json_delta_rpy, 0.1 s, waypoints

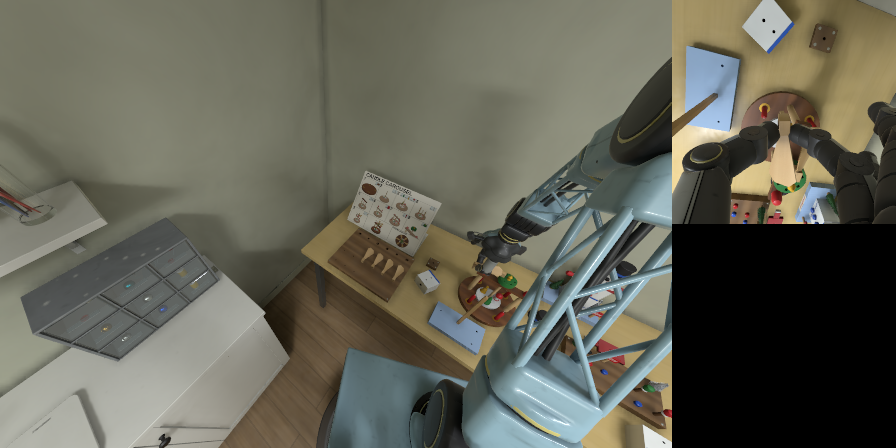R 594 -180 1048, 10 -1 -99, 97 -20 10, 7, tips 0 -16 176, 30 95 176, 0 14 178, -30 98 176. Base. Camera 17 223 1758, 66 17 -73, 25 -97 0

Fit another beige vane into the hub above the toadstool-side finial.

{"arm": {"position": {"x": -9.9, "y": -62.1, "z": 12.4}, "rotation": {"roll": -0.4, "pitch": -0.1, "yaw": -9.5}, "grip": 0.00, "thumb": {"thumb_x": 0.0, "thumb_y": 7.2, "thumb_z": -3.1}, "index": {"index_x": 0.0, "index_y": 0.4, "index_z": -0.1}, "middle": {"middle_x": 0.0, "middle_y": -11.1, "middle_z": -4.1}, "ring": {"ring_x": 0.0, "ring_y": -0.2, "ring_z": 0.1}}, "base": {"forward": 0.3, "left": 0.0, "turn_left": 0.0}}
